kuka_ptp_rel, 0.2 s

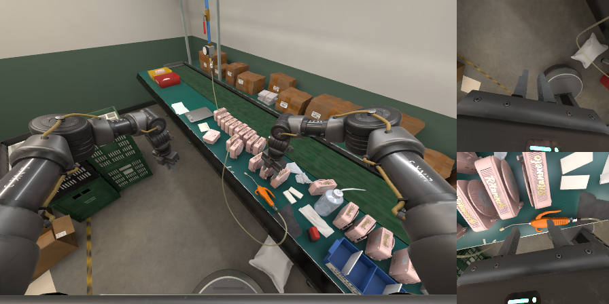R joints 88 19 -115 74 -64 5 20, 591 -207 125, 0 1 -100, -81 -59 0, 56. L joints 86 27 -108 67 -69 4 110, 611 288 134, 1 0 -100, -38 -93 0, 20. Torso joints 800. Base. Head 0 46. Camera 131 0 747, 70 0 -72, 0 -100 0

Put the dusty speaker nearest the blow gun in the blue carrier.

R: PTP_REL {A1 0.26, A2 2.09, A3 -1.45, A4 -3.72, A5 0.46, A6 2.01, A7 -5.84}
L: PTP_REL {A1 -0.02, A2 0.03, A3 -0.01, A4 -0.06, A5 0.04, A6 0.04, A7 -0.08}
